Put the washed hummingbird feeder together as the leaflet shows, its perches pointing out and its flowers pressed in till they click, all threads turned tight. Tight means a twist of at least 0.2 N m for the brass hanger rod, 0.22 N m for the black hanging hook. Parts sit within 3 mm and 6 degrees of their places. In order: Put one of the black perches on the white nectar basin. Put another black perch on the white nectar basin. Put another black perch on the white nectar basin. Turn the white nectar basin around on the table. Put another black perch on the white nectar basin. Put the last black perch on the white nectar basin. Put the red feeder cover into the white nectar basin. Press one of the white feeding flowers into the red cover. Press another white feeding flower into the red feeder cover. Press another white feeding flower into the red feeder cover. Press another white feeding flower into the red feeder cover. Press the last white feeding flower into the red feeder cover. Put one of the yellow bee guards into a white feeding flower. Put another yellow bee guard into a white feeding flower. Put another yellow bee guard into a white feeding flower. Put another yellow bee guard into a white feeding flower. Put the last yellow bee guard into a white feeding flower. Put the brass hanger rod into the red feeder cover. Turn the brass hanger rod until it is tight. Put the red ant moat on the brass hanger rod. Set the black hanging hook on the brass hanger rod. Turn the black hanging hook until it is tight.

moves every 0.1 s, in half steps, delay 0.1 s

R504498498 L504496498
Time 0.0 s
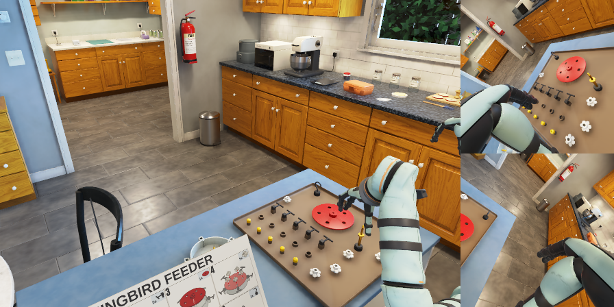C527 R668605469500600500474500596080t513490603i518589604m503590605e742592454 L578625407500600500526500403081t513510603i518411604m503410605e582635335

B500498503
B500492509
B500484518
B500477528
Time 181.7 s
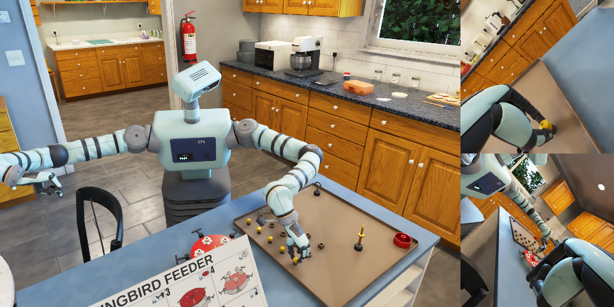C527 R367637454542591504590458509000t518537567i515540605m505537563e337633514 L550681429499600500429500571003t513473604i513451605m506463560e575634510

Lt501496499i501503499
Lm500500497
Lm500500499
L500494503i500504499
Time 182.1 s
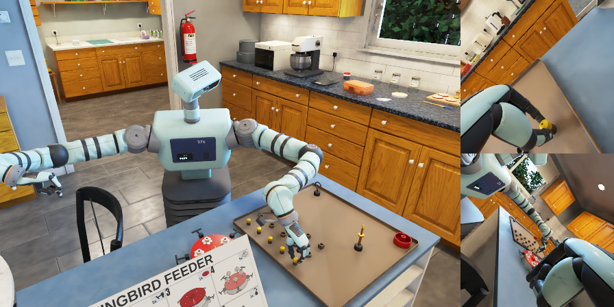C527 R367637454542591504590458509000t518537567i515540605m505537563e337633514 L550681429499600500429500571004t513473604i514451605m506463557e575634510

L500482503
L500468503500502500500
L495458504498514499500
L488454506498528499500
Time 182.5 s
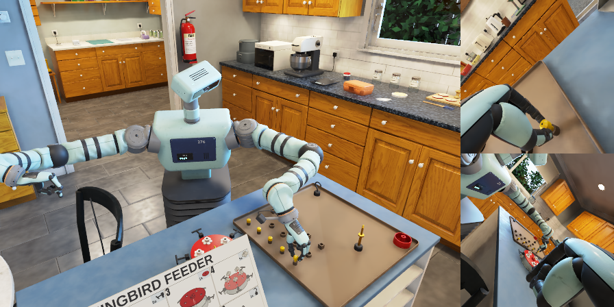C527 R367637454542591504590458509000t518537567i515540605m505537563e337633514 L550675430500600500433500574004t513473604i513450605m506463557e575631511

L478460509500534500500
L472466511500536500500
L465472514500538500500
L459478515502538501500
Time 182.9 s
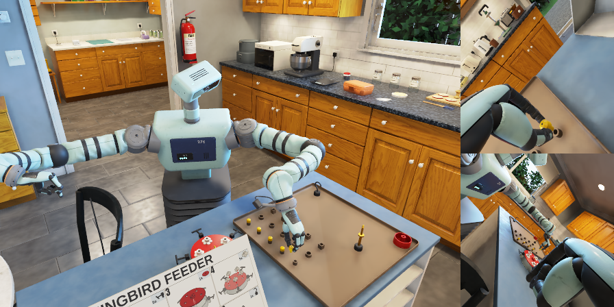C527 R367637454542591504590458509000t518537567i515540605m505537563e337633514 L545668431500600499452501588004t513473604i513450605m506463557e578629514

L458482513502538501500
L458484513500538500500t500494499i501506499
L456486515500538500500t500493498i501507498
L456488515499538502500t500494499i501506499m500500499
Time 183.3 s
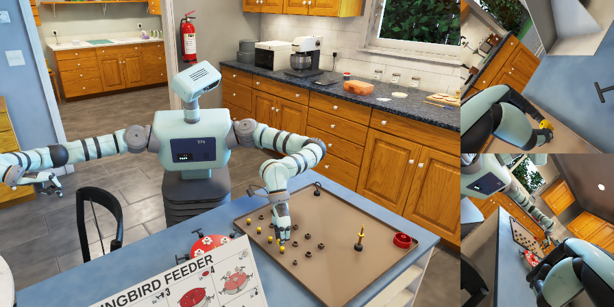C527 R367637454542591504590458509000t518537567i515540605m505537563e337633514 L535665434501600500480500598004t513473604i513450606m506463557e578629514

L455492517499538502500t501495499i501505498
L456492515500536500500i501506498
L456492515502538501500t501496499i501504499
L456494515502538501500m500500501
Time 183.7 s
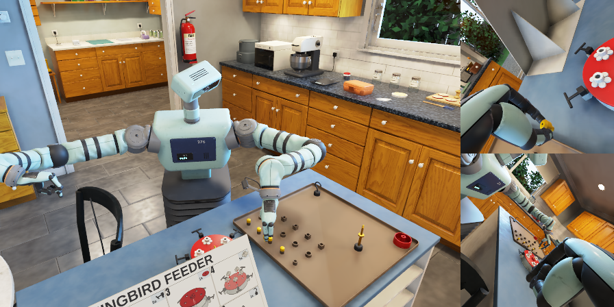C527 R367637454542591504590458509000t518537567i515540605m505537563e337633514 L525664437501600500509500600004t513473605i513451605m506463556e578631514

L456496515500538500500t500495499i500505499
L456496515499538502500
L455496517499536502500
L455496517500536500500
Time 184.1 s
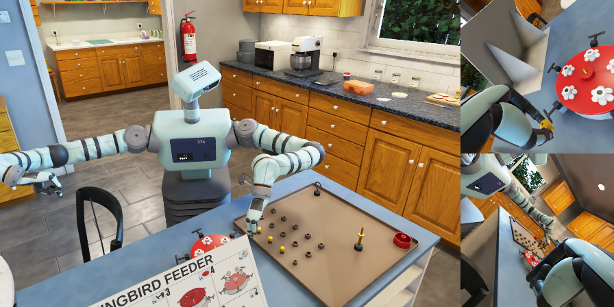C527 R367637454542591504590458509000t518537567i515540605m505537563e337633514 L515663439500600499537500593004t513473605i513450606m506463557e576633512

L456496515502538501500
L456498515502538501500
L456500515500538500500
L456502515500538500500
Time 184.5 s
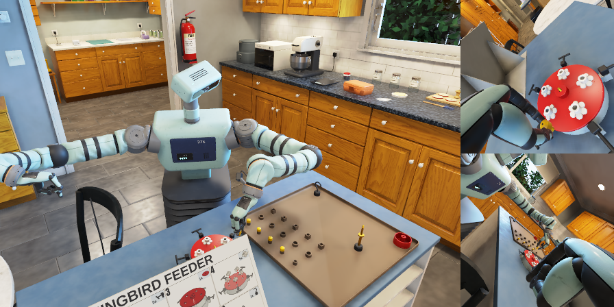C527 R367637454542591504590458509000t518537567i515540605m505537563e337633514 L503663443501600500565500576004t513473605i513450606m506463557e572635508

L459508515499538502500
L466514512499534502500
L481510508500520500500
hold
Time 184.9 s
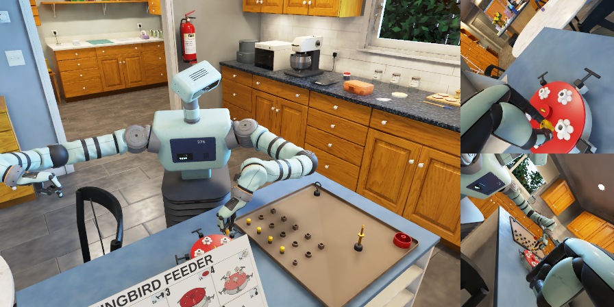C527 R367637454542591504590458509000t518537567i515540605m505537563e337633514 L496666445500600499581500559004t513473605i513450606m506463557e568639505

hold
hold
hold
L502498501
L502500501500500503500
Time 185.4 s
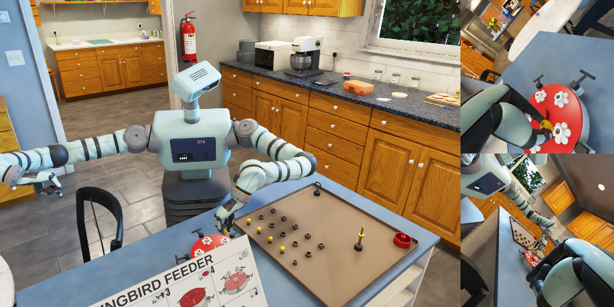C527 R367637454542591504590458509000t518537567i515540605m505537563e337633514 L496666445500600500581500558004t513473605i513450606m506463557e568639505

L502504501502500504500
L503506502
L503506502502500501500
L502506501503500502500
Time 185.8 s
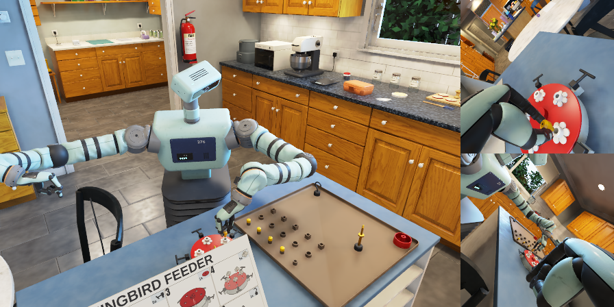C527 R367637454542591504590458509000t518537567i515540605m505537563e337633514 L496668445498600501581501558004t513473605i513450606m506463557e569640505

L500506503502500504500
L502504504
L503504502
L502504501
